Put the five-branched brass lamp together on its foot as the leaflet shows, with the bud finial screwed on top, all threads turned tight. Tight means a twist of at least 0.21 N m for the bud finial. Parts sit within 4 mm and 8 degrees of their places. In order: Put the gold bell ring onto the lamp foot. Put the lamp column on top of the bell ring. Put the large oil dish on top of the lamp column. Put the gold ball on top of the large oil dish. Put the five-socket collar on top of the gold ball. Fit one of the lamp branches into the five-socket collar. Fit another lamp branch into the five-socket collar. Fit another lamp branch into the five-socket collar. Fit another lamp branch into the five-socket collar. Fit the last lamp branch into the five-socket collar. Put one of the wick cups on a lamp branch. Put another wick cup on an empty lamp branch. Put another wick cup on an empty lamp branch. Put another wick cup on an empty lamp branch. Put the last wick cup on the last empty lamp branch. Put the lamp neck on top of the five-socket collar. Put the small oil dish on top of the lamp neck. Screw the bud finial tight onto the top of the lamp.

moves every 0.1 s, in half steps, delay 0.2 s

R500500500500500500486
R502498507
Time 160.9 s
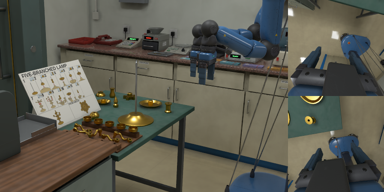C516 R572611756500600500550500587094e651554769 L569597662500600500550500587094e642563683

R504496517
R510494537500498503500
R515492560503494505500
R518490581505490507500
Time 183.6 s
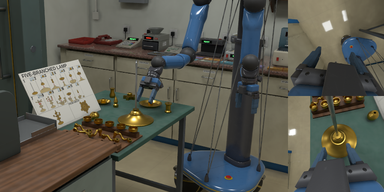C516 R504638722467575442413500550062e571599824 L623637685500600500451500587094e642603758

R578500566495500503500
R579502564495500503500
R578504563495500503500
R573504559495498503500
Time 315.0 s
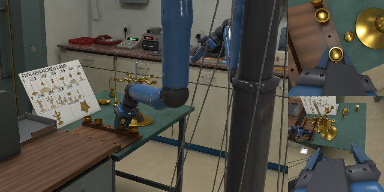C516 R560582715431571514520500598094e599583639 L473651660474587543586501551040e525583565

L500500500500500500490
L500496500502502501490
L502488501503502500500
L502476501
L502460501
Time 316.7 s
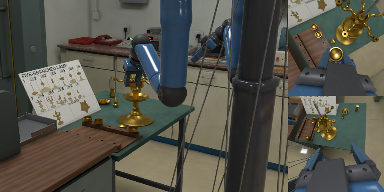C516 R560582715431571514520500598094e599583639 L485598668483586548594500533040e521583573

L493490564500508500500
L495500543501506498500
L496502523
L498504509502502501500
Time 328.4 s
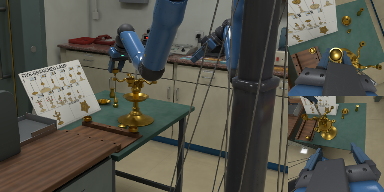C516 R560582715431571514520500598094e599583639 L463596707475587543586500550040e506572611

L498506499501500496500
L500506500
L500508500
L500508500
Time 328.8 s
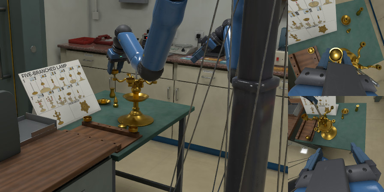C516 R560582715431571514520500598094e599583639 L463598707478587544586496550040e505572611

L501508498
L501508498
L500508500
L500506500
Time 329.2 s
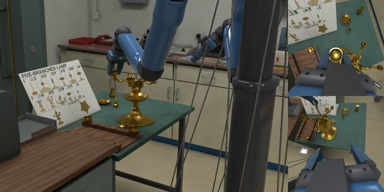C516 R560582715431571514520500598094e599583639 L463600707478587544586496550040e505572610

L500506500
L502504501
L501502498
L501500498
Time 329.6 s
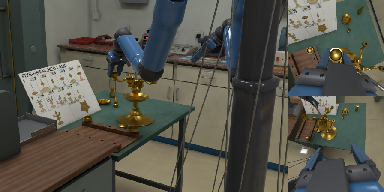C516 R560582715431571514520500598094e599583639 L463601707478587544586496550040e505572610

L500500500
hold
hold
L500500500500500500518
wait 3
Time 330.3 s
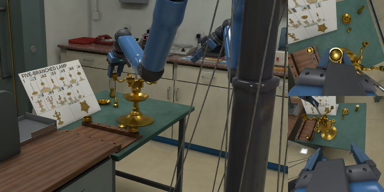C516 R560582715431571514520500598094e599583639 L463602707478587544586496550040e505572610

hold
hold
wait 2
L501492496
L504484493
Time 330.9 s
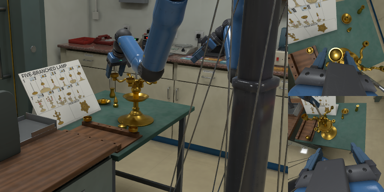C516 R560582715431571514520500598094e599583639 L463602707478587544586496550058e505572610

L507470485
L511458478
L507454470500496500500
L500456460500494500500
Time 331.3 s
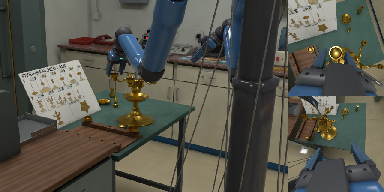C516 R560582715431571514520500598094e599583639 L464597705478587544586496550058e506573609

L486470451500492500500
L476490445499490502500
L462518439499486502500
L455542438499484502500
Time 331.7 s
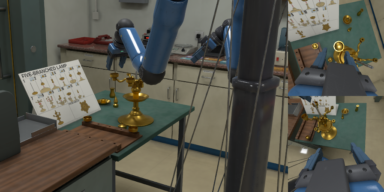C516 R560582715431571514520500598094e599583639 L463589695476587543584496554058e506575604

L453566441499486502500
L455580448497488503500
L456588460497488503500
L458594469499490502500
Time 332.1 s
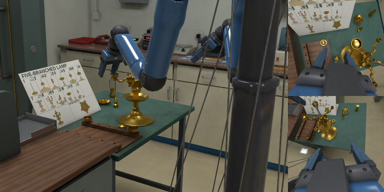C516 R560582715431571514520500598094e599583639 L453600682471587540578497563058e508579594

L460598479500490503500
L462596489500492503500
L467588498500494500500
L472574505500496500500
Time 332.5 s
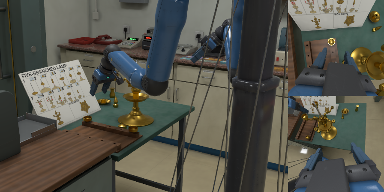C516 R560582715431571514520500598094e599583639 L444621676466587536572499569058e508580590

L481550510
L489528509
L495512506
hold
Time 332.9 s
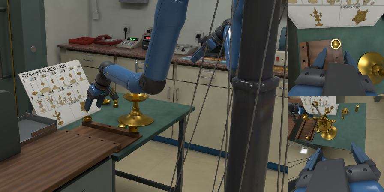C516 R560582715431571514520500598094e599583639 L439636677466587535571499571058e506579592

hold
L500498500500498500500
hold
hold
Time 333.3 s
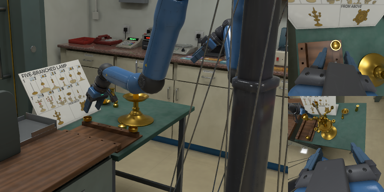C516 R560582715431571514520500598094e599583639 L438636678465587535570499571058e505579593

L499504502
L496510505
L491520508499502502500
L485528511
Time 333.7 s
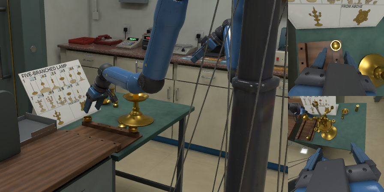C516 R560582715431571514520500598094e599583639 L438637678465587535570499571058e505579593

L483534514
L483538517502500501500
L484538515
L487532512
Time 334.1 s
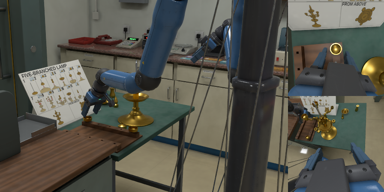C516 R560582715431571514520500598094e599583639 L434645682464587535571500571058e501576598

L491520508
L495512503
L499506502
hold
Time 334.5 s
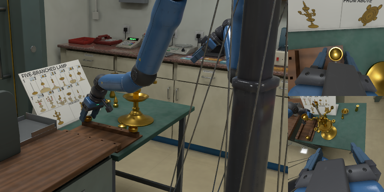C516 R560582715431571514520500598094e599583639 L432650684464586535571500571058e498574602

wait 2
L500500500500500500460
L500500500500500500460
L500498500500500500460
hold
L500500500500500500460
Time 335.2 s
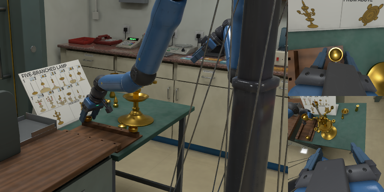C516 R560582715431571514520500598094e599583639 L432651684464586536571500571054e498574602

L500500500500500500460
L500500500500500500490
L498500499500500500490
L498496499500500500490
L500490500
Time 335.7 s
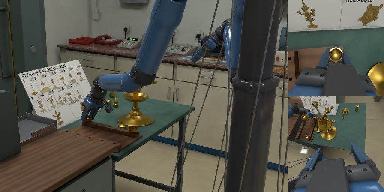C516 R560582715431571514520500598094e599583639 L432650684464586536571500571040e498574602

L500476500498498499500
L500458500
L502436501500500500500
L502414504
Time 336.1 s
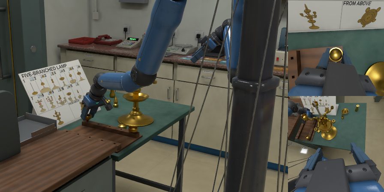C516 R560582715431571514520500598094e599583639 L432645684465587535570500571040e499575601

L501398511
L503394518
L504394527
L507398538
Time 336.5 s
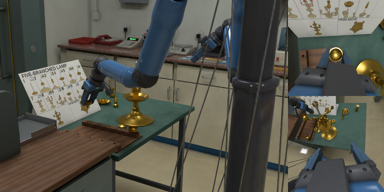C516 R560582715431571514520500598094e599583639 L432625686464587535570500571040e500575600

L513402550
L518410560
L527420567
L537432574
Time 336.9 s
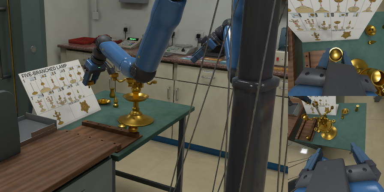C516 R560582715431571514520500598094e599583639 L435603696464587535570500571040e497570609

L548446580
L558458580
L569472577
L577484573
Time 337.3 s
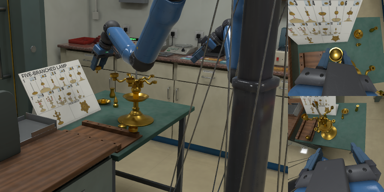C516 R560582715431571514520500598094e599583639 L445591713464587535570500571040e498562623

L586496565
L592504555
L590512545
L584516534
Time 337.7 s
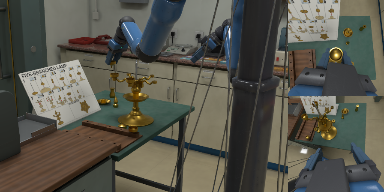C516 R560582715431571514520500598094e599583639 L463590727464587534570501571040e505557632

L568520521
L546518510
L524514502
L510508501
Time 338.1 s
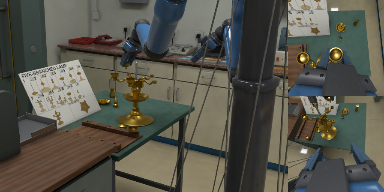C516 R560582715431571514520500598094e599583639 L478594733464587535570501571040e512555635

L503506500
hold
hold
hold
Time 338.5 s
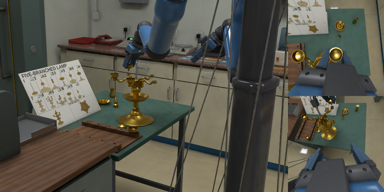C516 R560582715431571514520500598094e599583639 L479596733464587535570500571040e512556634

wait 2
L500500500
L502504501497500497500
L502506501494500498500
L502506501494500498500
L502506501496500499500
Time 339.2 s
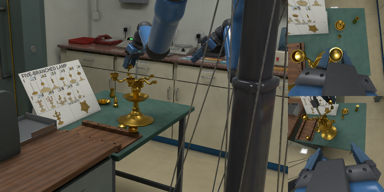C516 R560582715431571514520500598094e599583639 L479597733465588533570501571040e512554636

L500508500
L501510498
L500510497
L500510500
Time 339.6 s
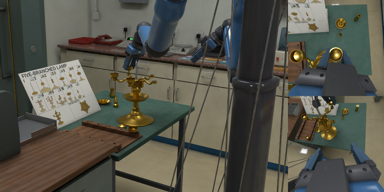C516 R560582715431571514520500598094e599583639 L480599734466589531570502571040e512554636

L500510500
L500508500
L501506498
hold
